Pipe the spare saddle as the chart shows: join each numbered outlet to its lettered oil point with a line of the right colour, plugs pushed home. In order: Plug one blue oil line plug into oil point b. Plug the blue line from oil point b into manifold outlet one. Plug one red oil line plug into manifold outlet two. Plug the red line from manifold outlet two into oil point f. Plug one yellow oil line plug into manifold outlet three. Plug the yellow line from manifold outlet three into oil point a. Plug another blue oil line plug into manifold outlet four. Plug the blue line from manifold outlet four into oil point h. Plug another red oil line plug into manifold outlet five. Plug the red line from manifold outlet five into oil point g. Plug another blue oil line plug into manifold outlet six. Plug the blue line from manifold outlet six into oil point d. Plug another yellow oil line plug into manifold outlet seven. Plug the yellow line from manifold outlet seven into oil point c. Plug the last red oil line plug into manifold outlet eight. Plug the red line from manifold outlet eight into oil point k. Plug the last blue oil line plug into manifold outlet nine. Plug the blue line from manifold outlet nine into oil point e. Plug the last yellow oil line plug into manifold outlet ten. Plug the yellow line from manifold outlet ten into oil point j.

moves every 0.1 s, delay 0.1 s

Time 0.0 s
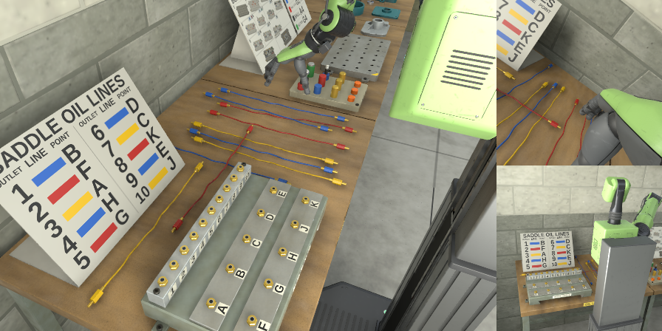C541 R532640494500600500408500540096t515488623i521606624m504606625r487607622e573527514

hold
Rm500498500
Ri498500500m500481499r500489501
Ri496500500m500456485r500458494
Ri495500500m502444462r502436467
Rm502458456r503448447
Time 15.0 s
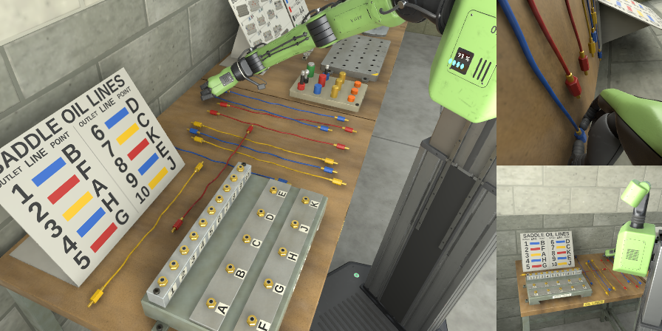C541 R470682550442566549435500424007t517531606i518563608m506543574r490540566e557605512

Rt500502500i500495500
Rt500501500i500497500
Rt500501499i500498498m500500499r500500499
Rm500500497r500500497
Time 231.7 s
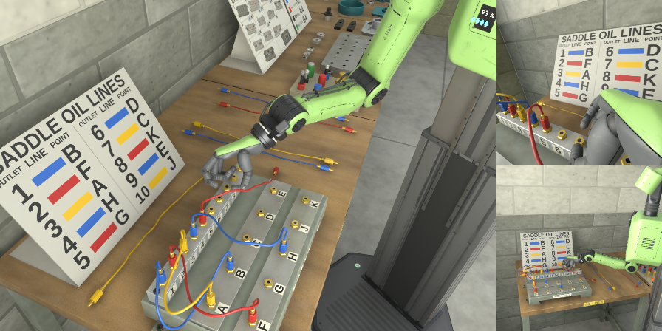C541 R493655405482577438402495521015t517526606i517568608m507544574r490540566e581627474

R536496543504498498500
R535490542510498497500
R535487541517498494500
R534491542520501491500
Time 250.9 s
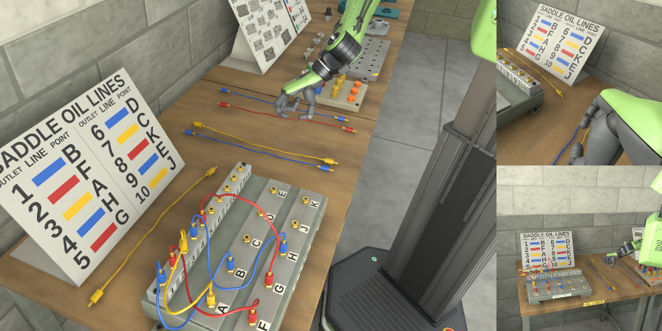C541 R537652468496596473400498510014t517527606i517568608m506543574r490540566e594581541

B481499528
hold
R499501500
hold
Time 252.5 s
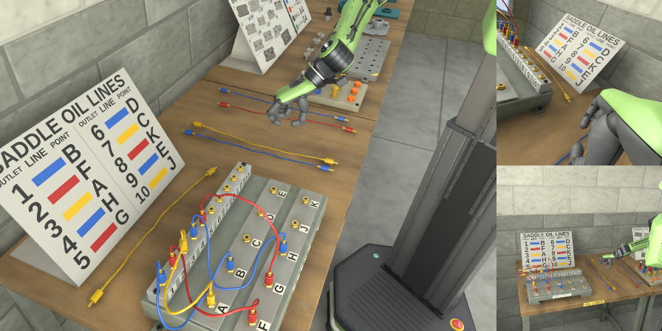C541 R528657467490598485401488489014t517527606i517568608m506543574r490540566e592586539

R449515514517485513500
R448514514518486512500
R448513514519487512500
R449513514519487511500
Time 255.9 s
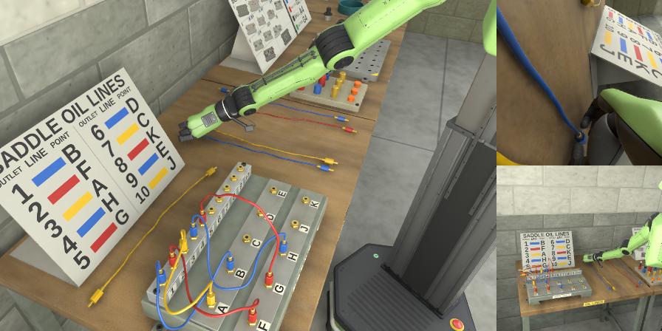C541 R458682494440561552435500424014t516527606i517568607m506543574r490540566e560607485

hold
hold
Rt501503500i501495500
Ri501495500
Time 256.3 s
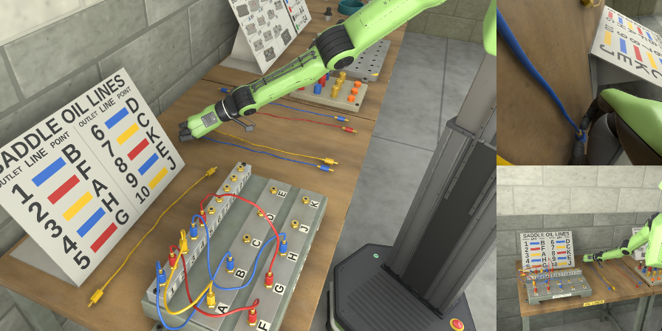C541 R458682493439561552435499424009t517530606i517565608m506543574r490540566e560607485

Ri501495500
Rt501502501i501494500
Rt500501499i500496498
Rt501508496i502490494m501501498r500500497
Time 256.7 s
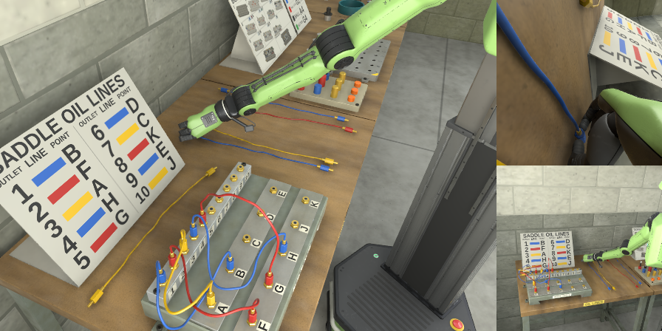C541 R458682493439561551435499424006t517532607i518562609m506543574r490540566e560607485

Rt502515491i503484489m501500497
Rt503517491i504483490m500500497r500500497
R501503501t502517492i503482490m500500497r500500497
R502505501501500499500m500500497r500500497
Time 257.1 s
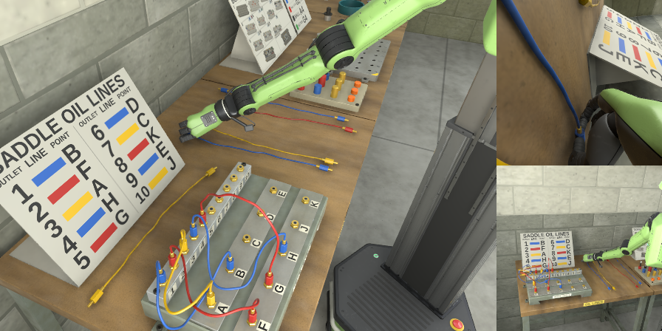C541 R458682493439561551435499424003t518534605i519561607m506543571r490540563e560607486

R500503501t502518490m500500497r500500497
Ri504481489m500500497r500501497
hold
Rm500500497r500501497
R500501501
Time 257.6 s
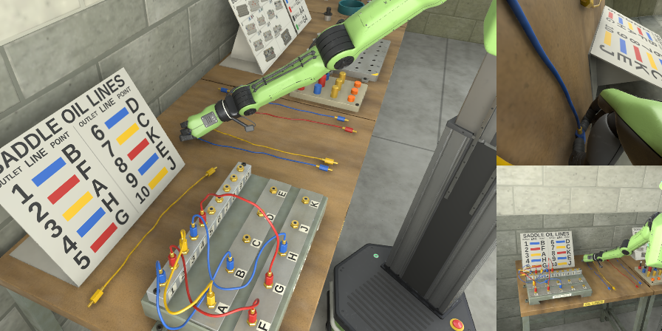C541 R459682493439560552435500424003t517534606i518560608m506543566r490541559e560607485

R501497501502500497500
R502489500m500501498r500501499
R503477498499500500500t502516490i504483488r500501499
R502467496493498506500t502512493i503487491m500501498r500501498
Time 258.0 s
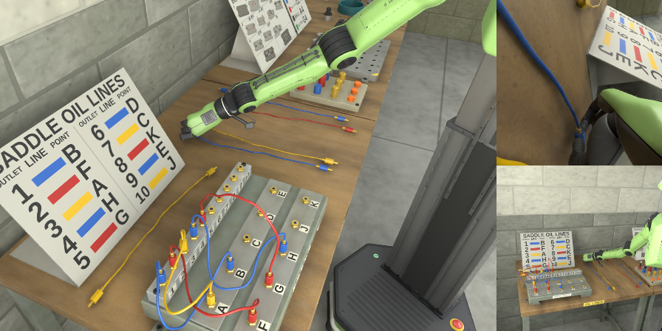C541 R459679493441561553435503424003t518534606i518560609m506544564r490542557e564609489

R496459494485495512500t501507496i502491495m500501498r500501498
R492455493479493515500t500508495i501490494m500501499r500501499
R491452492476490514500t501510495i500489493
R494448490476488512500t501513493i502487492m500500501r500500501
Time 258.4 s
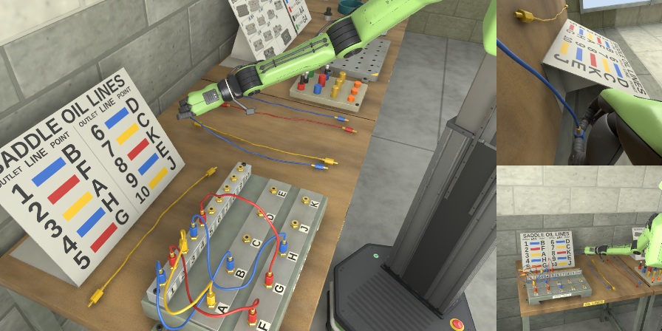C541 R457661490428561533443474422004t518533606i518560608m506545562r490543555e570608503

R496443489476486510500t501515492i503485491
R499440488476484507500t501517490i503484489
R502439488477483504500t502518489i504482488
R505439487478482502500
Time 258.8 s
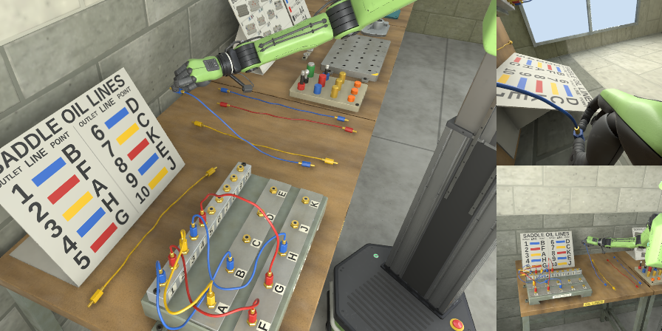C541 R455636483417556495464441428001t517535605i520558607m506545563r490543556e570599515

R507440486480481500500t503519489i503482489
R511440484482480498500i504483490
R514440482483479496500
R519444479485479494500t502519487i504483489
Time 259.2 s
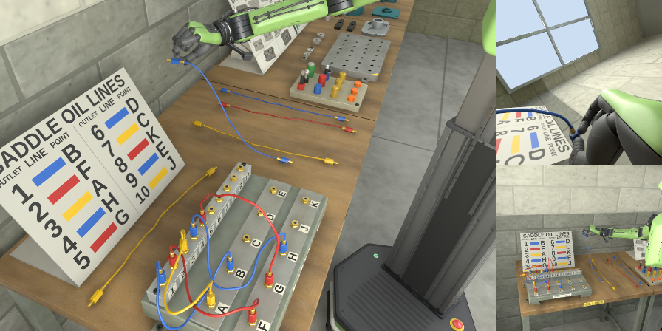C541 R459610476425550457482422440001t518535607i518557608m506545563r490543556e566587523

R525450475486477493500
R532465469487477493500t502515491i503487492
R538483463488479494500
R537504457487485494500t499501503i500500503m500498512r500497510
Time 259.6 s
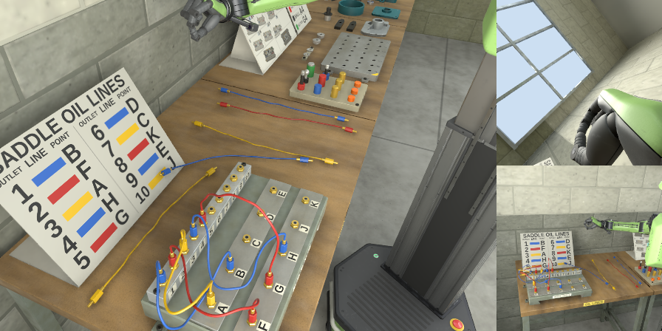C541 R471592463449545427491413452000t518541604i520551605m506545563r490543556e564578527

R530521453485494492500t499502502
R519522462488500492500t500504498i501496499m500499508r500498507
R508511482t502514491i502487491m500501499r500501499
Rt502513492i502488492m500500497r500500497
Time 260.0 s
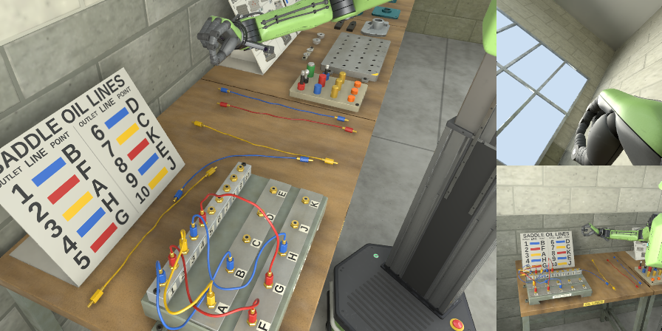C541 R483598445460536416485407468000t517541606i520552608m506543573r490540565e568591522

Rt501507496i501493496m500500497r500500497
R500500500500500500500t501502498i500498499m500500497r500500497
Rt500500499i499500500m500500497
Ri498500500m500500497r500501497
